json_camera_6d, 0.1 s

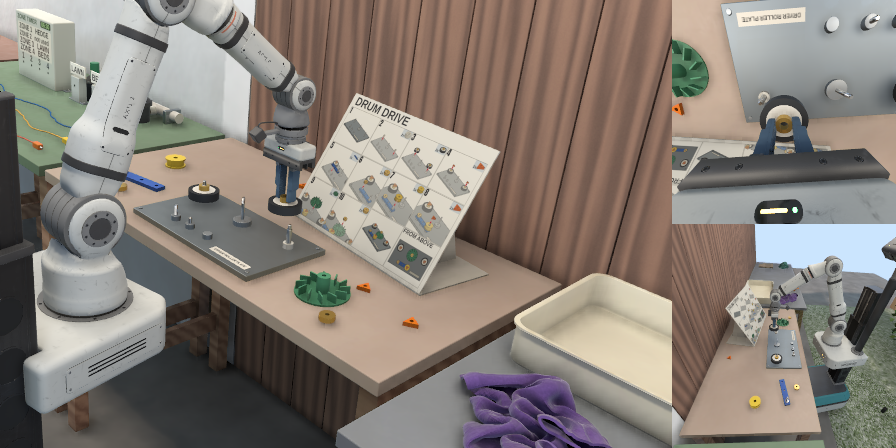R -107 -64 1645, -10 91 40, -72 -34 60, 22. Camera 706, 11 -91 -39
{"arm": {"position": [-0.107, -0.064, 1.645], "rotation": [-0.682, 0.227, -0.695, -0.724, -0.343, 0.599], "gripper": 0.022}}

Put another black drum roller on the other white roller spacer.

{"arm": {"position": [-0.094, -0.047, 1.614], "rotation": [-0.695, 0.220, -0.685, -0.713, -0.338, 0.615], "gripper": 0.000}}
